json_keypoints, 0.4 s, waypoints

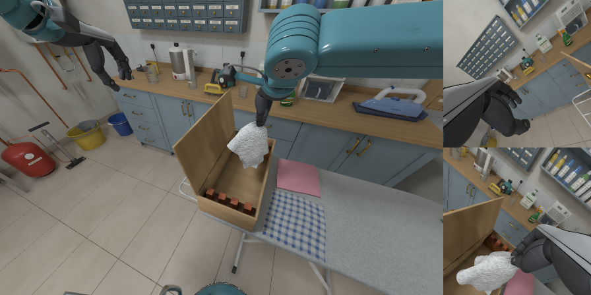R 502 -59 1166, 3 9 -100, 96 -26 0, 0, tips 12 45 122, 17 57 126, 4 49 123. L 502 302 1266, 20 -1 -98, -98 -1 -20, 36, tips 15 -21 124, 21 -72 126, 4 -72 125. Base. Head 6 43. Camera 141 8 1397, 73 7 -68, 10 -99 0
{"right": {"points": [499.0, -69.3, 1285.3, 492.6, -56.0, 1165.8, 511.9, -61.3, 1165.9], "thumb": [11.8, 44.9, 122.4], "index": [17.4, 56.7, 125.8], "middle": [4.1, 49.5, 122.8]}, "left": {"points": [477.8, 302.7, 1384.0, 474.7, 301.8, 1260.8, 529.4, 302.3, 1272.1], "thumb": [14.6, -21.4, 123.8], "index": [21.2, -72.1, 125.6], "middle": [3.8, -72.4, 125.0]}, "base": [0.0, 0.0, 0.000], "head": [0.101, 0.752]}

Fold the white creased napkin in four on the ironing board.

{"right": {"points": [501.9, -69.9, 1304.6, 494.8, -57.5, 1185.0, 514.4, -62.0, 1185.1], "thumb": [18.3, 64.9, 113.1], "index": [20.0, 38.3, 118.3], "middle": [4.6, 46.1, 121.4]}, "left": {"points": [477.8, 302.6, 1384.1, 474.6, 301.7, 1260.9, 529.6, 302.2, 1272.3], "thumb": [15.5, -22.1, 123.9], "index": [21.2, -72.0, 125.6], "middle": [3.8, -72.6, 125.1]}}
